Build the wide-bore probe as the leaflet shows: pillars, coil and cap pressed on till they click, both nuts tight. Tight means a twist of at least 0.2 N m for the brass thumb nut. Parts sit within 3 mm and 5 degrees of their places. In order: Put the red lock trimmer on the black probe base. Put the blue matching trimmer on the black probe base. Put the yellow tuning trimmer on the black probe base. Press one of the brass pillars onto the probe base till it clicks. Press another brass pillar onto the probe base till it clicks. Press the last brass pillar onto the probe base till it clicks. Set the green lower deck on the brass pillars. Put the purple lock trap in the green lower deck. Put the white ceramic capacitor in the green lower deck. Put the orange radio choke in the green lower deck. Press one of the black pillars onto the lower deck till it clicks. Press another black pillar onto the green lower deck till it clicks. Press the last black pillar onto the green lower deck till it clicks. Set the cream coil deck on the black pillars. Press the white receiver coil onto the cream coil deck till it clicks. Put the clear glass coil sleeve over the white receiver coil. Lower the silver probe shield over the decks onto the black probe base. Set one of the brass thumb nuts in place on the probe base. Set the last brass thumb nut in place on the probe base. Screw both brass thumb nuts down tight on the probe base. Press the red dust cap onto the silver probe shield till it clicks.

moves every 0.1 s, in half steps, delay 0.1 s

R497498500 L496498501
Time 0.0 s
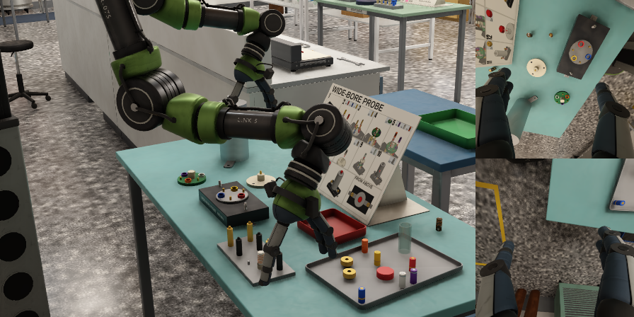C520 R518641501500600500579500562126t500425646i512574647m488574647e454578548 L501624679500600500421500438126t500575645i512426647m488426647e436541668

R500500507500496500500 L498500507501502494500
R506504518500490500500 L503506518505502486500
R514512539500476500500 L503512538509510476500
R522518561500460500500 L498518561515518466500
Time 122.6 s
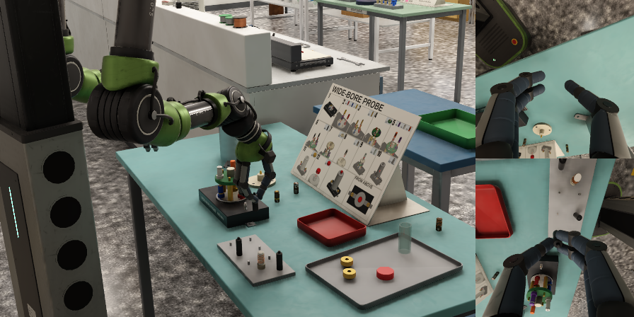C520 R501650602500600500417500444002t500491645i512511647m488510646e448575517 L427655713500600500502500600030t500524645i512477646m488478646e389580620

R471452586500472500500
R468464598500470500500
R463474612500466500500
R459482623501462502500
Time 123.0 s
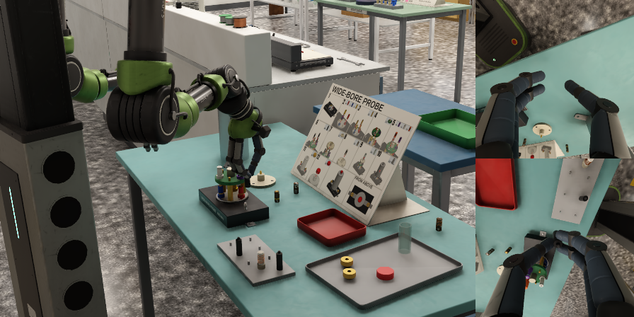C520 R497641616501600500427500431002t500491645i512511647m488510646e455578523 L427655713500600500502500600030t500524645i512477646m488478646e389580620

R458490628501460502500
R456494632501462502500
R456498632500462500500
R456502629500464500500
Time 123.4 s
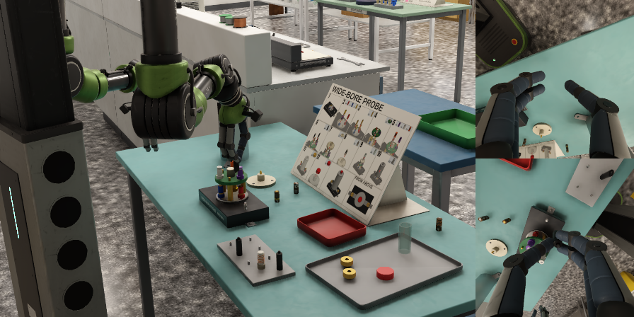C520 R490639637500600500445500417002t500491645i512511647m488510646e462581538 L427656713500600500502500600030t500524645i512477646m488478646e389580620

R457510624501468502500
R464520609501472502500
R471532586501478502500
R480538557503484500500
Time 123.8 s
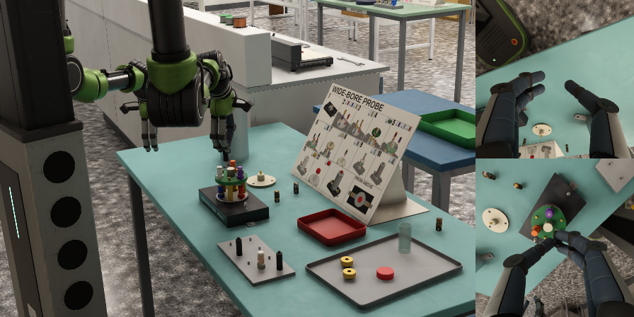C520 R483641659501600499462499408002t500491645i512510647m488510646e465581557 L427656713500600500502500600030t500524645i512477646m488478646e389580620

R488538531503490500500
R496530511
R498516501
hold
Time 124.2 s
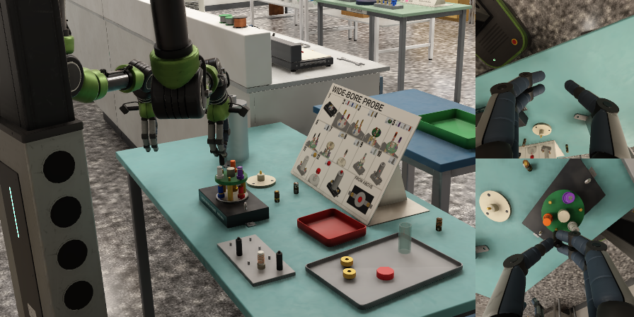C520 R480647667500600499469500405002t500491645i512510647m488510646e466580565 L427656713500600500502500600030t500524645i512477646m488478646e389580620

hold
hold
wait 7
R500502497
R500506497
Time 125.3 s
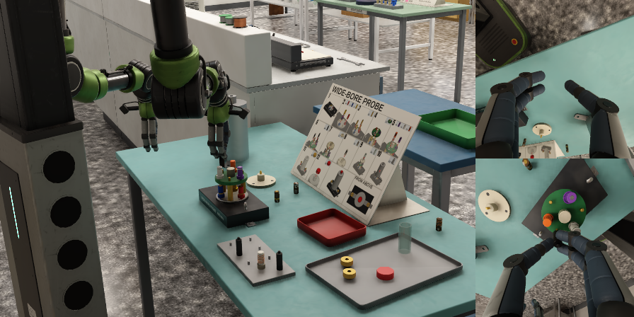C520 R480648667500600500469500405002t500491645i512510647m488510646e466580565 L427656713500600500502500600030t500524645i512477646m488478646e389580620

R500510497
R500512497
R500512497
R500512497
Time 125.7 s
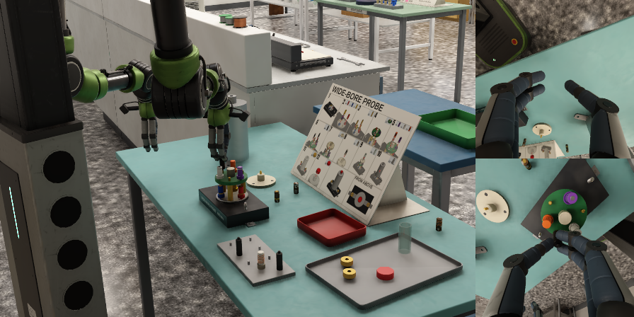C520 R480650667500600500469500405002t500491645i512510647m488510646e466580565 L427656713500600500502500600030t500524645i512477646m488478646e389580620

R498514497
R498514497
R499512498t500509497i500489496
R500508497
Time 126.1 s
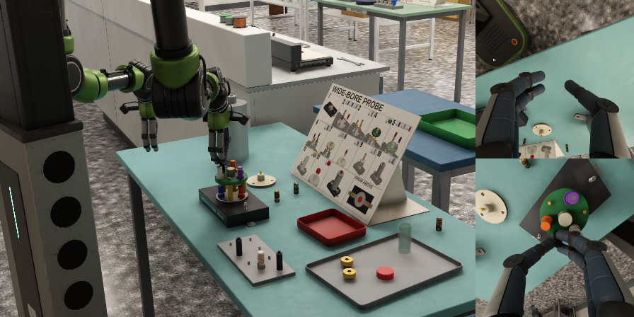C520 R480652667500600500469500405002t500491645i512510647m488510646e466580565 L427656713500600500502500600030t500524645i512477646m488478646e389580620

R500506497
hold
hold
hold
R499502496t500505498i500495498m500496499
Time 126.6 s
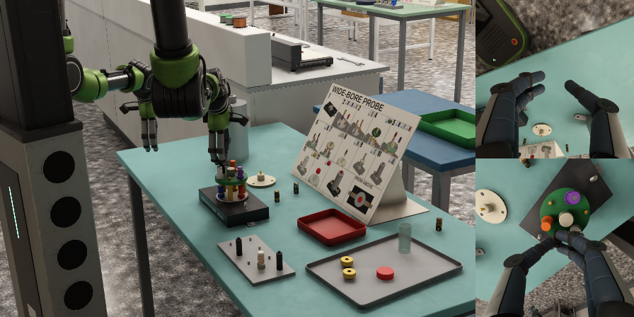C520 R480653667500600500469500405002t500491646i512510647m488510646e466580566 L427656713500600500502500600030t500524645i512477646m488478646e389580620

R499500496t500499500i500499500m500499500
Rt500498500i500501500m500501500
R500500497t500497500i500503500m500503500
R500498497t500497500i500504500m500504500
R500496497t500492500i500507500m500508500
R499486496t500494500i500507500m500508500
R499472496i500504500
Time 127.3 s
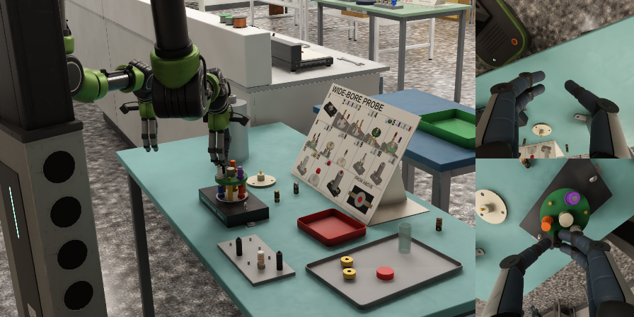C520 R480652667500600500469500405014t500484646i512515647m488516646e466580565 L427656713500600500502500600030t500524645i512477646m488478646e389580620

R500458490500502500500i500501500m500501500
R501452482500506500500
R506466451500512500500m500498500
R511484420500522500500
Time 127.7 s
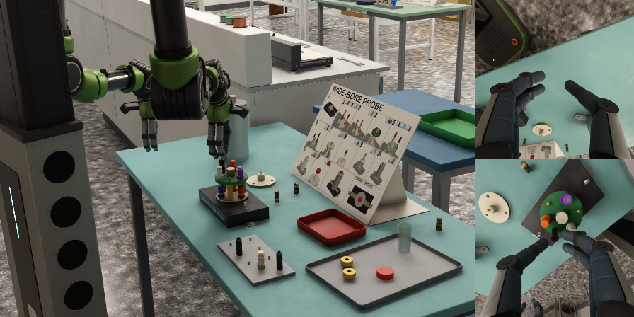C520 R480646665500600500467500405019t500482646i512518647m488518646e466580563 L427656713500600500502500600030t500524645i512477646m488478646e389580620

R515506389500532500500
R517516375500538500500
R518524367499544498500
R519526364499546498500
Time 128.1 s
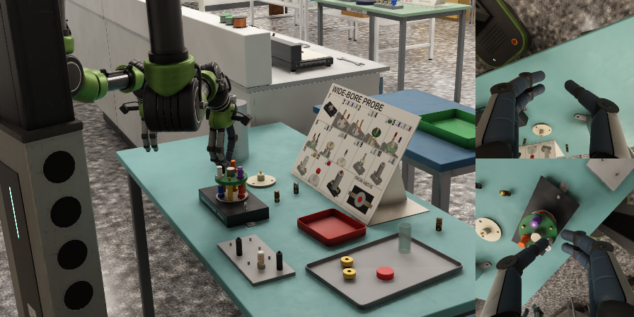C520 R483647647500600500451500413019t500482646i512518647m488518646e464582549 L427656713501600500502500600030t500524645i512477646m488478646e389580620

R519526364499548498500
R518526367500548500500
R518526367500548500500
R518526367500548500500
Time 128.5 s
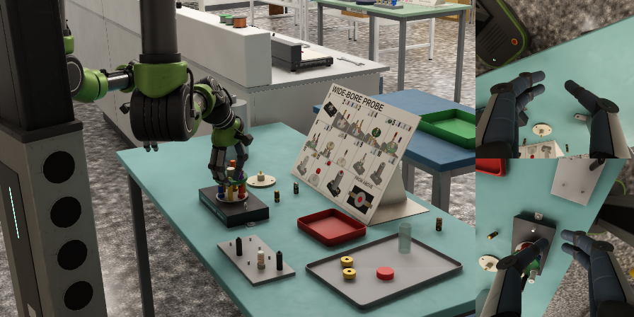C520 R487651624500600500428500430019t500482646i512518647m488517646e462580530 L427656713500600500502500600030t500524645i512477646m488478646e389580620

R517528365497548500500
R517528365499546498500
R516532376499540498500
R513536393500532500500
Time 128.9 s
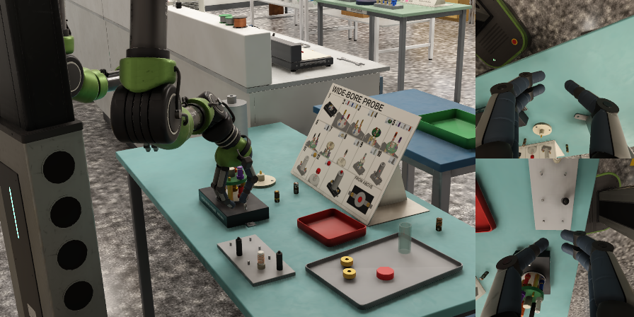C520 R490656602500600500412500453019t500482646i512518647m488517646e457575515 L427655713500600500502500600030t500524645i512477646m488478646e389580620

R508538427500522500500
R505536456499514498500
R503524483
hold
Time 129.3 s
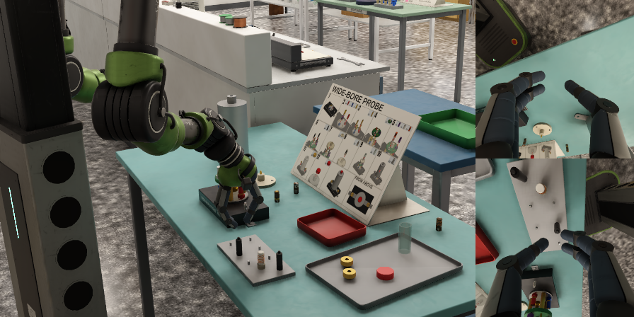C520 R492662590500600500407500464019t500482646i512518647m488517646e452572508 L427655713500600500502500600030t500524645i512477646m488478646e389580620

hold
hold
hold
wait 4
R497520502501500502500
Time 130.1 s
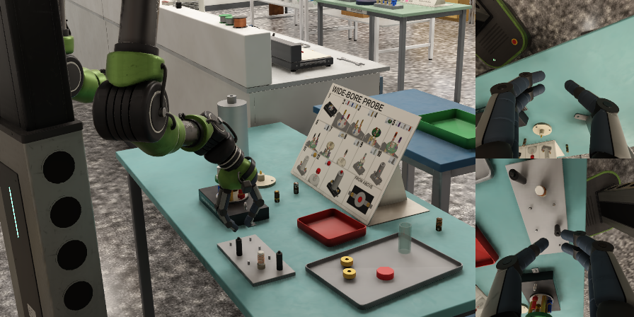C520 R492663589500600500406500465019t500482646i512518647m488517646e452572508 L427655713500600500502500600030t500524645i512477646m488478646e389580620

R495540504
R497554502
R498552501
R497540500
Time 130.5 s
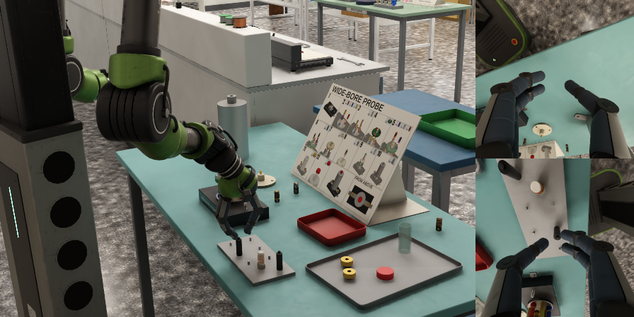C520 R492670590500600500406500465019t500482646i512518647m488517646e453573510 L427655713500600500502500600030t500524645i512477646m488478646e389580620

R499524498t500505500i500495500m500496500
R499512498
R499506498t500506500i500494500m500495500
Rt500506500i500494500m500495500
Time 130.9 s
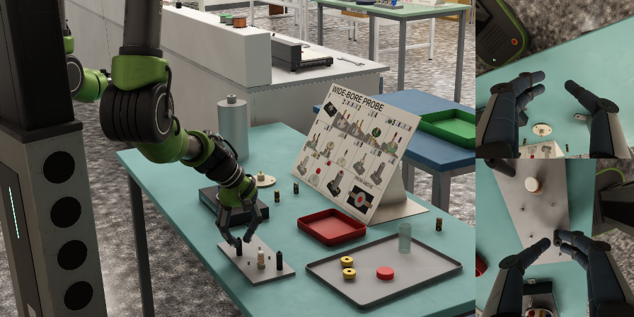C520 R492674590500600500406500465011t500486646i512514647m488515646e453574513 L427655713500600500502500600030t500524645i512477646m488478646e389580620

Rt500506500i500494500m500495500
Rt500506500i500494500m500495500
Rt500503498i500497498m500498499
Rt500506496i500495497m500495497
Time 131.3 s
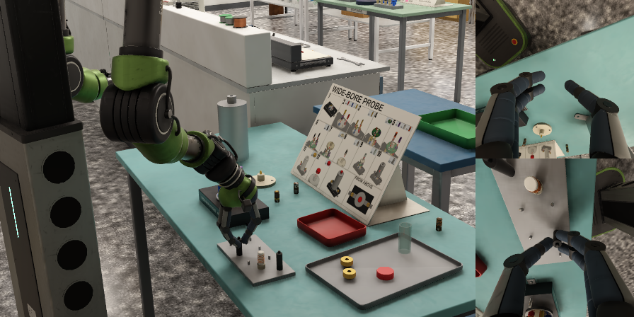C520 R492674590500600500406500465004t500490647i512510648m488512647e454574513 L427655713500600500502500600030t500524645i512477646m488478646e389580620

Rt500510494i500492496m500492496
R500494500t500511495
R500484500t500510496i500492497
R501468504500502500500
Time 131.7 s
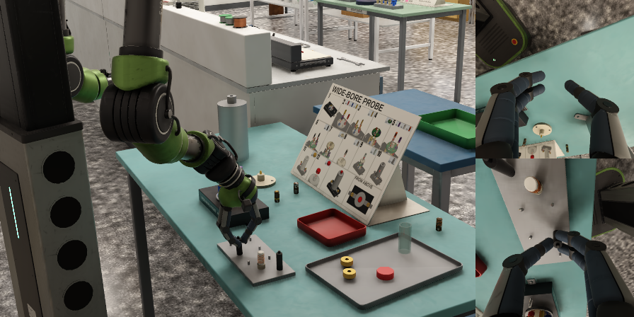C520 R492674590500600500406500465002t500491645i512510646m488511646e454574513 L427655713500600500502500600030t500524645i512477646m488478646e389580620

R504456515500508500500t500509496
R513448538500514500500
R522448566500522500500
R531452592500530500500
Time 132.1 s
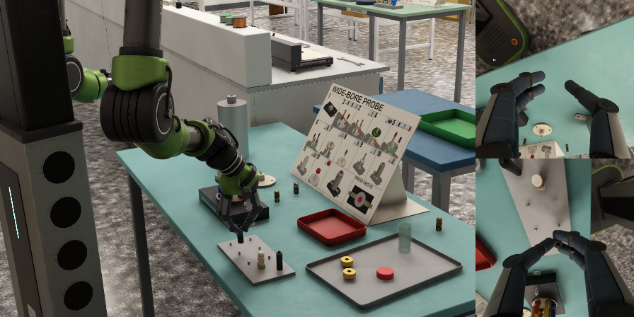C520 R493667594500600500405500470002t500491645i512510646m488511646e454574512 L427655713500600500502500600030t500524645i512477646m488478646e389580620

R537456610500536500500
R537458617498542501500
R538460619498544501500
R535460618500546500500
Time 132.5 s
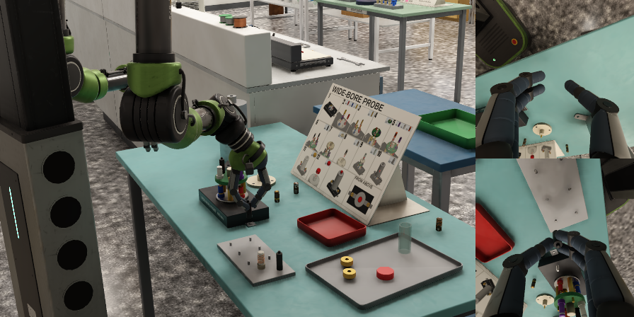C520 R499659612499600500400499491002t500491645i512510646m488511646e459579527 L427655713500600500502500600030t500524645i512477646m488478646e389580620

R532460618500546500500
R526460615499544498500
R519460613499542498500
R510462607500540500500
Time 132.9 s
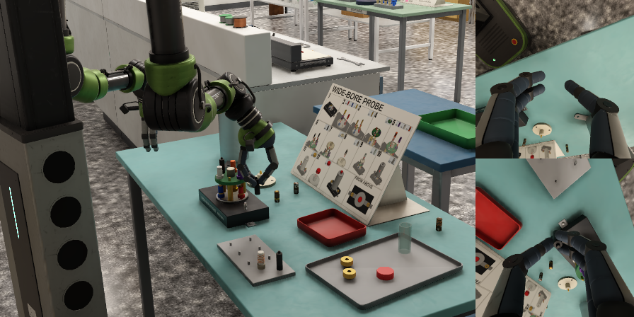C520 R504653632500600500402500517002t500491645i512510646m488511646e465582550 L427656713500600500502500600030t500524645i512477646m488478646e389580620

R499464600500536500500
R483468592500534500500
R469470585500530500500
R456478578500528500500
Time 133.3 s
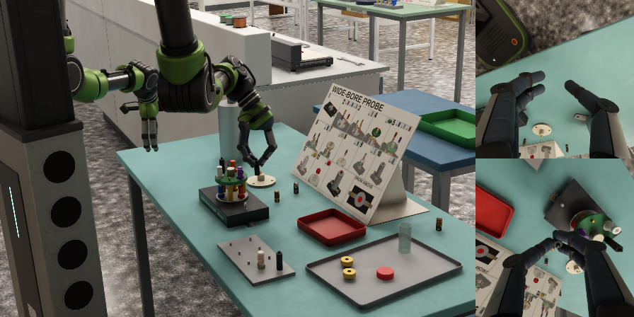C520 R503647649500600500408500538002t500491645i512510646m488511646e469579570 L427656713500600500502500600030t500524645i512477646m488478646e389580620

R451488571500526500500
R457500557500520500500
R472512536500514500500
R486516515
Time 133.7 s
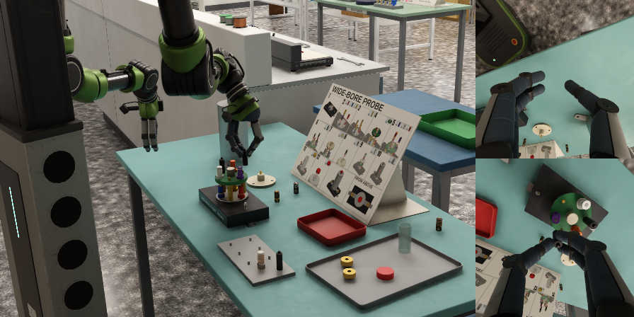C520 R496646661500600500414500551002t500491645i512510646m488511646e469574585 L427656713500600500502500600030t500524645i512477646m488478646e389580620

R495512504
R499506498501500502500
hold
hold
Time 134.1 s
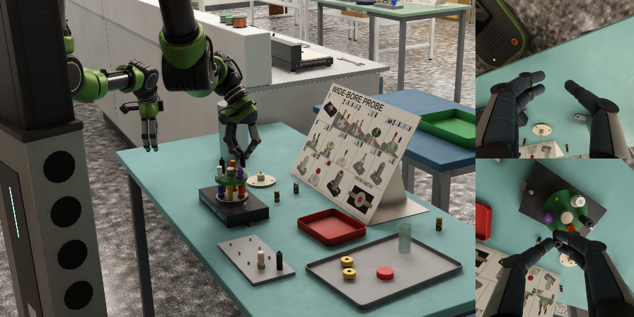C520 R495648663500600500415500553002t500491645i512510646m488511646e469572588 L427656713500600500502500600030t500524645i512477646m488478646e389580620

hold
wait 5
Rt500508497m500491497
R499498496
hold
